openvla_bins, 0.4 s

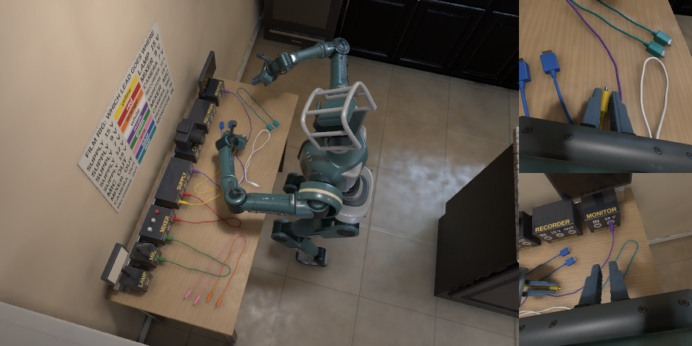R -21 -426 1843, -60 22 77, 26 -86 45, 12. L -83 -171 1914, 33 -23 91, 87 44 -21, 13. Base. Camera 2429, 2 -45 -89

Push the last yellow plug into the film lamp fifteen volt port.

128 128 128 128 128 128 29 126 127 127 128 128 128 63 128 128 128
